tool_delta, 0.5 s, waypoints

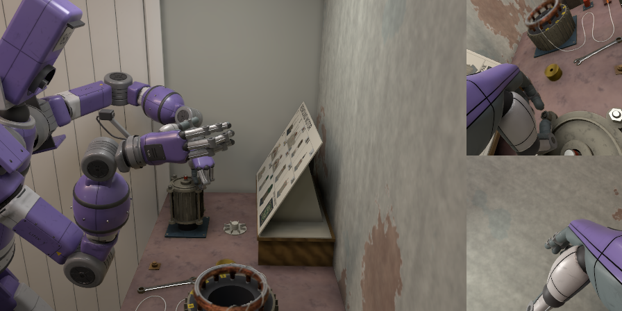R -49 257 861, 79 -18 59, 58 -10 -81, 96, tips 15 -12 123, 21 106 124, 4 106 125, -13 107 122. L -107 581 1275, -1 100 1, -46 -2 89, 9, tips 18 -30 106, 18 -64 108, 7 -44 74, -10 -40 66. Base. Camera 747, 0 35 94, 100 0 0

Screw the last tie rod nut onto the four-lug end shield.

R499500500500500500500t500500500 L502501500501501423500t500500500i500500500m500500499r500500499 B500500500
